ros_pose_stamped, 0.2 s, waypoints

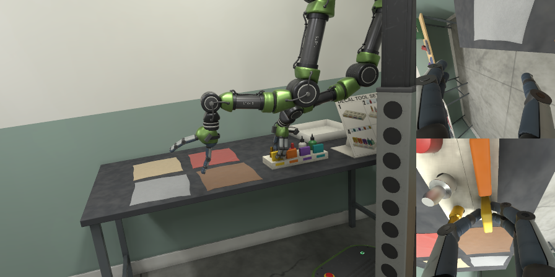R 346 226 860, 6 22 -97, -94 33 1, 10, tips 0 -12 144, 12 15 146, -12 15 147. L 337 696 971, 34 62 -70, -33 -62 -71, 126, tips 0 75 145, 12 -74 147, -12 -74 147. Base. Camera -679 1208 1331, 83 -50 -25, -54 -84 -12
right_pose: {position: {x: 0.3459, y: 0.2258, z: 0.8605}, orientation: {x: -0.573, y: 0.811, z: 0.070, w: 0.089}}
right_gripper: {position: 0.0097}
right_thumb: {thumb_x: 0.0000, thumb_y: -0.0120, thumb_z: 0.1443}
right_index: {index_x: 0.0115, index_y: 0.0147, index_z: 0.1463}
right_middle: {middle_x: -0.0115, middle_y: 0.0149, middle_z: 0.1469}
left_pose: {position: {x: 0.3369, y: 0.6958, z: 0.9706}, orientation: {x: -0.895, y: 0.226, z: -0.097, w: 0.372}}
left_gripper: {position: 0.1261}
left_thumb: {thumb_x: 0.0000, thumb_y: 0.0752, thumb_z: 0.1454}
left_index: {index_x: 0.0115, index_y: -0.0741, index_z: 0.1465}
left_middle: {middle_x: -0.0115, middle_y: -0.0741, middle_z: 0.1465}
base: {forward: 0.0000, left: 0.0000, turn_left: 0.000}

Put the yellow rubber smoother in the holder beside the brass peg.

right_pose: {position: {x: 0.3460, y: 0.2260, z: 0.8549}, orientation: {x: -0.574, y: 0.811, z: 0.070, w: 0.089}}
right_gripper: {position: 0.0000}
right_thumb: {thumb_x: 0.0000, thumb_y: 0.0021, thumb_z: 0.1383}
right_index: {index_x: 0.0115, index_y: -0.0004, index_z: 0.1402}
right_middle: {middle_x: -0.0115, middle_y: 0.0033, middle_z: 0.1429}
left_pose: {position: {x: 0.3371, y: 0.6952, z: 0.9710}, orientation: {x: -0.895, y: 0.229, z: -0.099, w: 0.370}}
base: {forward: 0.0000, left: 0.0002, turn_left: 0.000}
